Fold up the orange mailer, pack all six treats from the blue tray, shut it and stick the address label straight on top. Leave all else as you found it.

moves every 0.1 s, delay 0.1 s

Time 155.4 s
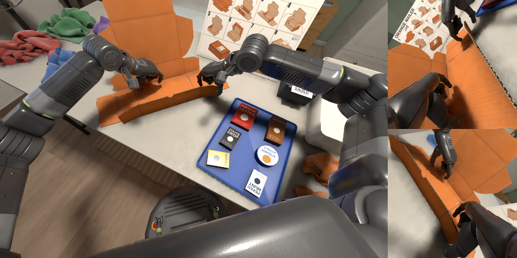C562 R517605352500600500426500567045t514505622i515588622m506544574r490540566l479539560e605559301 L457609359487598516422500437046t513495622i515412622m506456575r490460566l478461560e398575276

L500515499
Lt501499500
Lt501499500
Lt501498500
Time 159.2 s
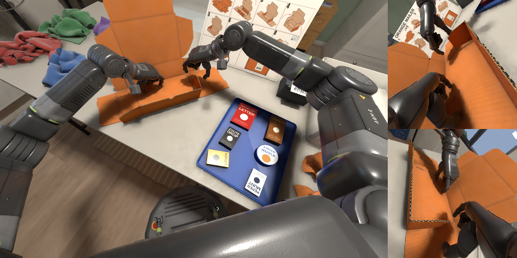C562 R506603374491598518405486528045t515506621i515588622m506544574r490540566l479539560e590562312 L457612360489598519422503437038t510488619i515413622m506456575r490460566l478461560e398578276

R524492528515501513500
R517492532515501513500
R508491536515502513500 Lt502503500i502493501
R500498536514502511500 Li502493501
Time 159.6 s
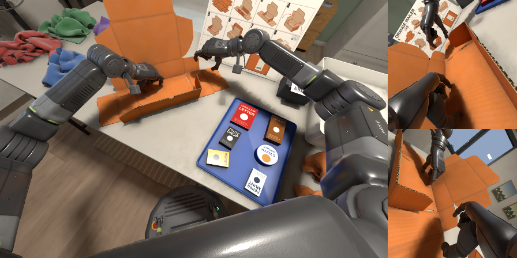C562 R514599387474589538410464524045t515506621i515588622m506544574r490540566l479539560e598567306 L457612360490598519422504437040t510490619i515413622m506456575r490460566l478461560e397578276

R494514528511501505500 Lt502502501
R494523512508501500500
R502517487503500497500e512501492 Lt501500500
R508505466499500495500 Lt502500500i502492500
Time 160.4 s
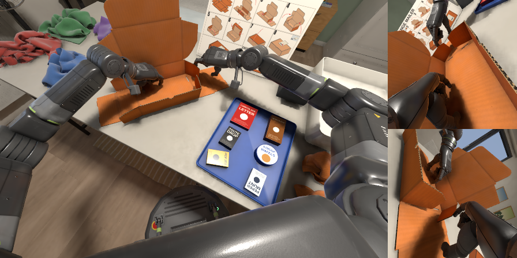C562 R513604379477586546409464522045t515506621i514589622m506544574r490540566l479539560e603569301 L457612360489598519422504437040t510489618i515412622m506456575r490460566l478461560e397578276

R460500485494500494500 Lt503499500
R456500498496500497500i501500500
R457502512 Lt502499500
R465503517
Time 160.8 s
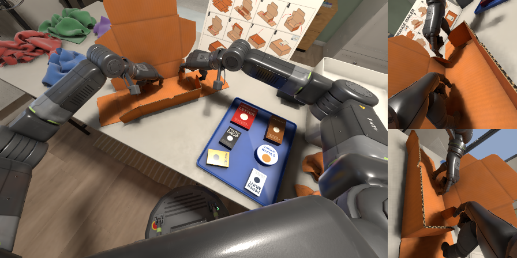C562 R500604373483590540407472524045t515506621i515587622m506544574r490540566l479539560e595568307 L457612360490598519422504437040t511489618i515411622m506456575r490460566l479461560e397578276

R481502512 Lt502500500i501494501
Ri501502500 Lt503500500
R501499501i500502500
R508498498500500500500 Lt503500500
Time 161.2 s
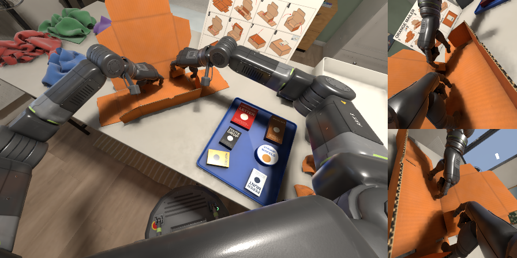C562 R491605377484591539407473524045t515506621i516587622m506544574r490540566l479539560e586569312 L457612360490598519422504437040t512489618i515412622m506456575r490460566l479461560e398578276

R523495492e521492491 Lt503500500
R536493490498501500500
R539494494496504500500
R537497501495506501500
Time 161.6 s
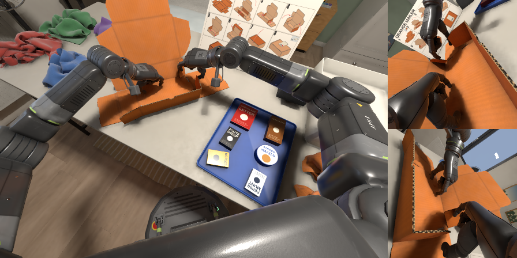C562 R501603374484591538407473525045t515506621i516588622m506544574r490540566l479539560e593567309 L457613360490598519422504437039t513488618i515412622m506456575r490460566l479461560e398578276

R536499510493509501500
R531500513493509501500
R518500509
hold
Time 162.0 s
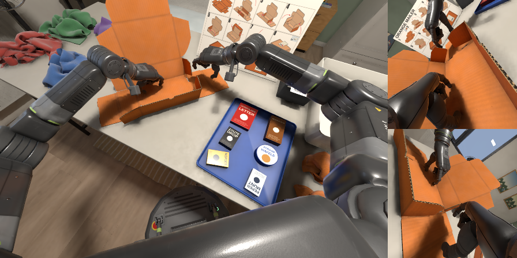C562 R513603377486594532411474537045t515506621i516588622m506544574r490540566l479539560e601566304 L457613360490598519422504437039t513488618i515412622m506456575r490460566l479461560e397578276

hold
hold
hold
hold
R499501500
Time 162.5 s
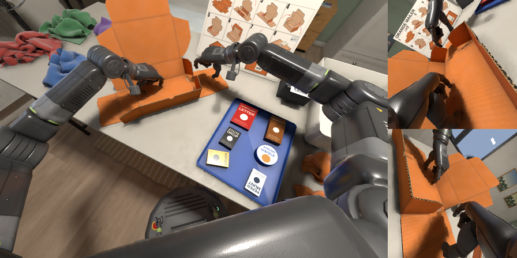C562 R514603377487594532411475538045t515506621i516589622m506544574r490540566l479539560e601565304 L457612360490598519422504437039t513488618i515412622m506456575r490460566l479461560e397578276

hold
hold
hold
R500478500 L499491499
R499458500 L499469499e499479510
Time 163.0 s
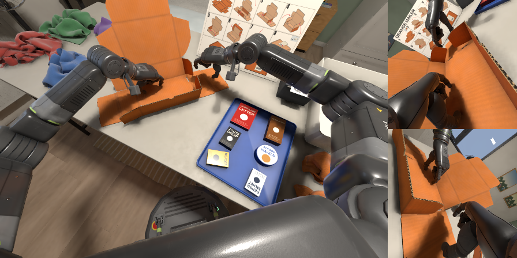C562 R514603377487594532411475538045t515506621i516589622m506544574r490540566l479539560e601565304 L457612360490598518422504437039t513488618i515412622m506456575r490460566l479461560e397578276

R491455497500496498500i499500500 L501447500t501503502i501498501
R482471489499491496500 L500443496499499501500t501504502i500505499
R472484485498486493500e478489516 L497452491499496499500i499506499
R467494485497484492500e472491519 L493466486500492497500t500503501
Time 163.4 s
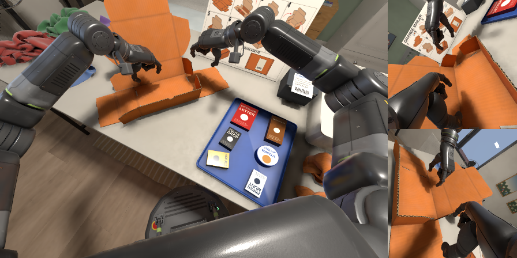C562 R510588374488595530407478531045t515506621i515589622m506544574r490540566l479539560e599560306 L457593358488598516423501436044t515492620i516409623m506456575r490460566l479461560e397569278

R463499484497483491500e468493519 L489481479500487494500
R463501484497483491500 L486492473500484493500t500502501
R463499483498482492500 L485496469500482492500t499501501
R464500484498483492500 L486497468500482492500
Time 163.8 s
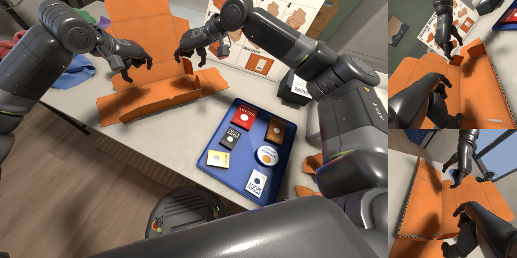C562 R495587368493597523401491508045t515506621i515589622m506544574r490540566l479539560e587556313 L453586350493599514437507423046t515494621i515411622m506456575r490460566l479461560e391567274

R469508489498486493500 L487497469499482492500
R475519497498489495500 L487498470499482492500
R484535506499494497500 L487498471500482493500
R490545512e482519501 L489500470500482494500
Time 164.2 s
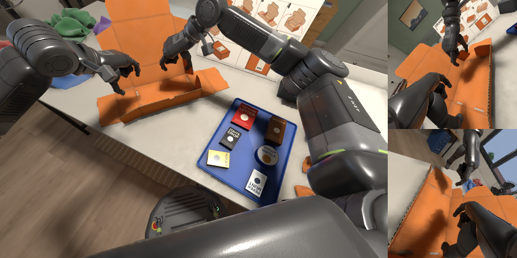C562 R485591365497598520400499490045t515506621i515589622m506544574r490540566l479539560e573557318 L448585339500599513457512411046t514495621i515411622m506456575r490460566l479461560e382570264

R495545511e488519499 L495506468500482496500
R498537507e492517498 L501513467499482498500
R500532503e495516498 L503519469498482500500
R501527501 L502525476496484501500
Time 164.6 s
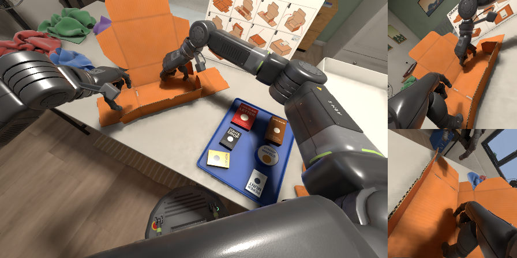C562 R482610369498598520401501489045t515506621i515589622m506544574r490540566l479539560e568564319 L446589325503599514485514402046t514495621i515411622m506456575r490460566l479461560e378572256

R500516500 L499537489491491501500
L496545502487497501500e505511499
Rt500500501i502500501 L496533507490500501500
L498513504
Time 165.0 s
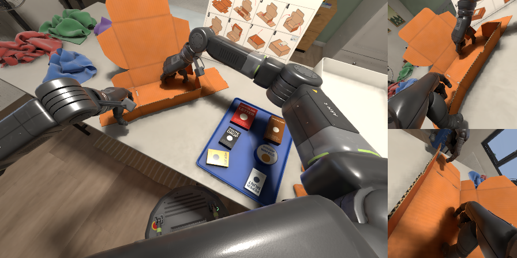C562 R481613371497598521401500489045t514505621i514588621m506544574r490540566l479539560e566566320 L444604322500600502497502400046t514495621i515411622m506456575r490460566l479461560e379578256

Rt499501501
Ri501501501
Rt498501500
hold
Ri502502501
Rt498502500 L500499502
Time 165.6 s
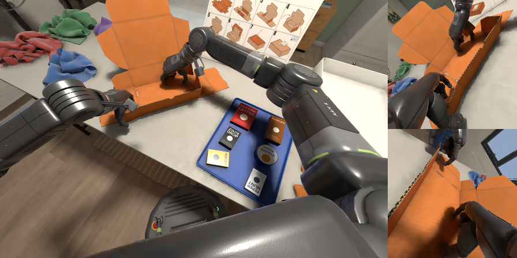C562 R481612371497598521401500489045t515505621i515587622m506544574r490540566l479539560e566566319 L444606322500600501496501400046t514495621i515411622m506456575r490460566l479461560e379578256

Rt498502499
Rt497503499 L500499501
hold
Rt498503499
Rt498504499i502502501
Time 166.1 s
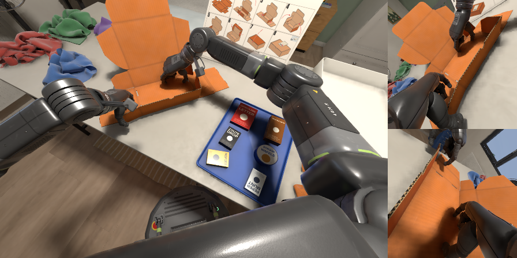C562 R481612371497598521401499489044t514507620i515588622m506544574r490540566l479539560e566566319 L444605322500600501496501400046t514495621i515411622m506456575r490460566l479461560e379578256

Rt499504499 L497502510500501500500
L491505525500504500500
Rt500502500 L490505537499509499500
Rt500502500 L493502539500515499500
